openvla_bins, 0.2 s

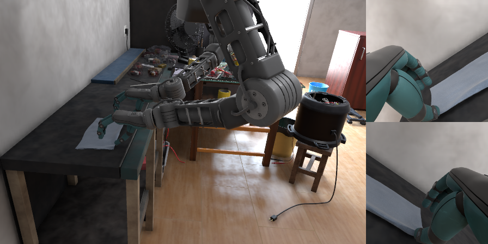R -234 -36 1078, -62 71 34, -79 -56 -26, 38, tips 15 20 124, 21 73 126, 4 73 125, -12 74 121. L -233 48 896, -62 71 34, 78 57 25, 37, tips 15 -21 124, 21 -73 125, 4 -73 125, -13 -73 122. Base. Camera 1097, 6 -91 -42

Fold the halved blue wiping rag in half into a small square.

130 116 125 137 111 112 103 128 129 128 128 128 128 128 128 128 128 128 128 131 117 120 120 151 131 98 128 128 128 128 128 128 128 128 128 128 128 128 128 128 128
